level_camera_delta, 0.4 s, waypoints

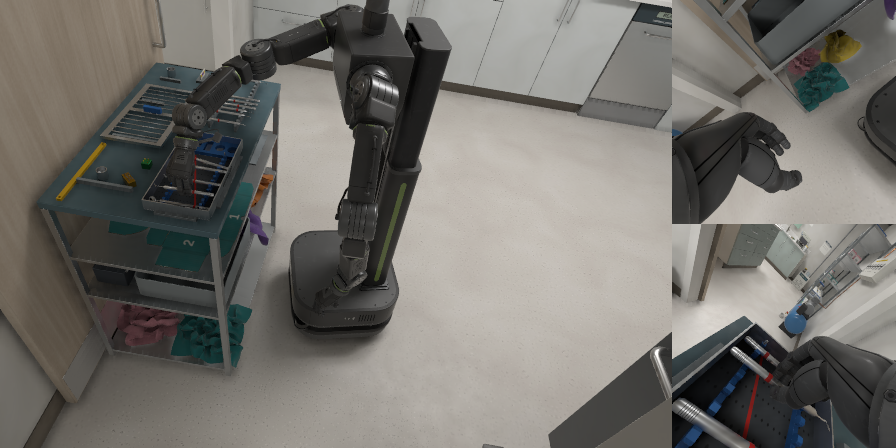R -312 915 972, 0 100 -5, -13 -5 -99, 7, tips 13 28 105, 20 47 106, 6 48 105, -8 34 51, -18 33 47. L 122 1273 858, 25 97 3, 96 -26 12, 30, tips 13 -18 105, 18 -61 105, 3 -60 105, -10 -61 102, -23 -62 92. Base. Camera 1807, 8 72 69, 99 -11 0

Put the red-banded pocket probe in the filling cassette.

R500502501499499501493t501506498i499497499m500497499r500500500l500500500 L500500500500500501499t500500499i500501500m500500499r500500500l500500500 B500500500
